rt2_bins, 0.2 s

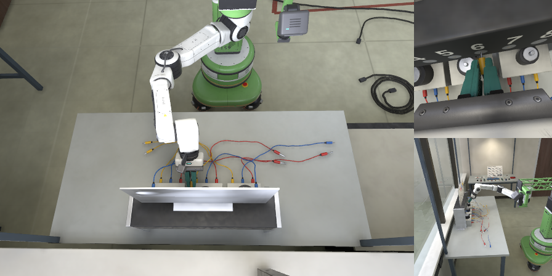R 1021 -184 222, 57 -1 -82, -2 -100 0, 10. Base. Camera 1250 -87 1181, -39 -4 -92, 0 100 -4

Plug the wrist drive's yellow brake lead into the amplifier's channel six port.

0 131 128 129 128 128 128 255 128 128 128
